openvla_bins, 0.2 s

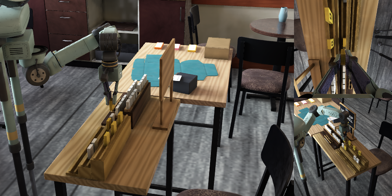R -145 7 1570, 1 91 42, -97 -9 21, 11. Base. Camera 852, 0 -90 -43

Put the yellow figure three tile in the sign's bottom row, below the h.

130 118 165 128 128 128 19 128 128 128
